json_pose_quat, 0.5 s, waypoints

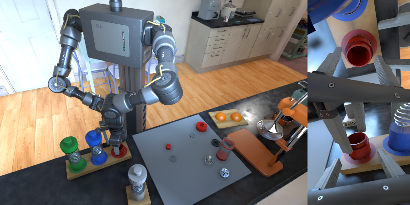R 439 155 56, 66 67 -34, 71 -70 0, 73. L 480 198 71, 0 0 -100, -96 -28 0, 66. Base. Camera 945 514 835, -73 -22 -65, -34 94 5
{"right": {"position": [0.439, 0.155, 0.056], "rotation": [0.222, -0.756, -0.318, -0.528], "gripper": 0.073}, "left": {"position": [0.480, 0.198, 0.071], "rotation": [0.001, 0.801, -0.598, -0.002], "gripper": 0.066}, "base": [0.000, 0.000, 0.000]}

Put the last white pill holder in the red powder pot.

{"right": {"position": [0.439, 0.156, 0.056]}, "left": {"position": [0.429, 0.379, 0.093], "rotation": [0.001, 0.831, -0.556, 0.001], "gripper": 0.028}}
